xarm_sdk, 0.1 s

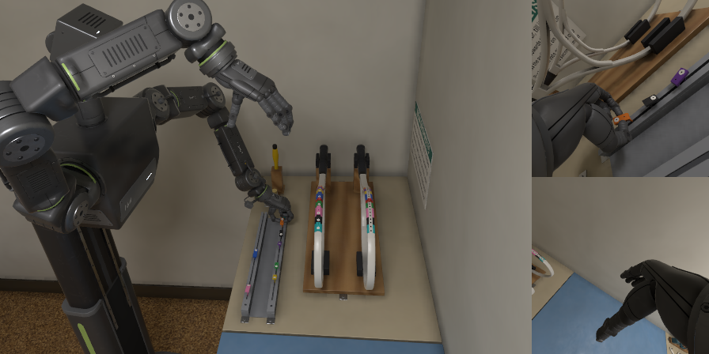R 484 -142 722, 0 0 -100, 100 0 0, 81, tips 13 -10 103, 18 89 104, 3 90 105, -11 90 102, -24 88 86. L 379 397 47, 6 1 -100, -99 -9 -6, 2, tips 15 -28 90, 16 -48 91, 5 -37 57, -8 -34 51, -18 -33 46. Base. Camera 683 -836 1097, -23 80 -56, 97 22 -8
right.set_servo_cartesian([483.7, -142.3, 722.0, -179.9, 0.1, 90.0])
right.set_gripper_position(850)
right.move_thumb(12.5, -10.4, 103.3)
right.move_index(17.8, 89.0, 104.3)
right.move_middle(3.3, 89.6, 105.3)
right.move_ring(-10.6, 89.9, 102.2)
right.move_little(-23.7, 87.8, 85.8)
left.set_servo_cartesian([379.4, 396.9, 46.9, -176.7, 0.1, -84.8])
left.set_gripper_position(19)
left.move_thumb(14.7, -28.1, 90.0)
left.move_index(15.6, -48.4, 91.3)
left.move_middle(5.4, -36.6, 56.8)
left.move_ring(-8.0, -33.5, 51.0)
left.move_little(-17.5, -33.1, 46.1)
base.move(0.0, 0.0, 0.0)

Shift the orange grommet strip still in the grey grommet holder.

right.set_servo_cartesian([483.6, -142.1, 722.0, -179.8, 0.0, 90.0])
left.set_servo_cartesian([353.3, 394.1, 58.6, -176.7, 0.1, -84.8])
left.set_gripper_position(0)
left.move_thumb(15.3, -32.8, 88.2)
left.move_index(16.3, -44.0, 89.3)
left.move_middle(5.4, -36.5, 55.2)
left.move_ring(-8.1, -33.6, 49.6)
left.move_little(-17.2, -33.0, 45.0)
base.move(0.0, 0.1, 0.0)
